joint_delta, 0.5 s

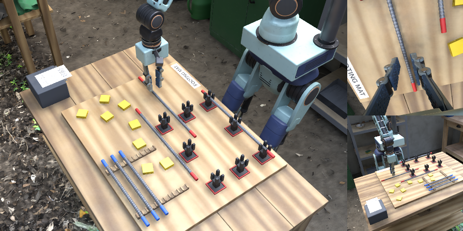R joints 40 38 30 108 -28 42 -84, 479 -135 923, -1 0 -100, 100 -1 -1, 26. Torso joints 406. Base. Camera 1027 765 1893, -39 -55 -73, -82 57 0

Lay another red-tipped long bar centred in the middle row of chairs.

R492510489506488479509500 B500500500
